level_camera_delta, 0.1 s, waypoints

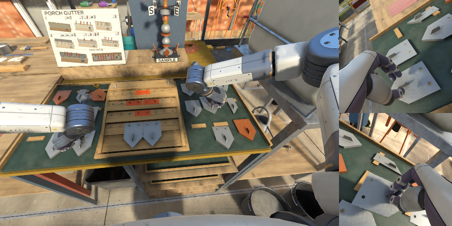R 206 469 464, 5 98 17, 99 -6 9, 0, tips 15 40 125, 24 52 126, 5 54 125, -10 40 59, -21 39 54. L -374 495 275, -7 99 14, 99 5 9, 21, tips 15 -29 125, 24 -65 125, 7 -65 125, -10 -40 66, -22 -39 60. Base. Camera 559, 0 76 65, 100 0 0

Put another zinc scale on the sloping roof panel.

R444479455498500501501t502518493i497490496m500493496r500501498l500501499 L500501500500500500501t500501500i500500500m500499500r500500500l500500500 B500501500
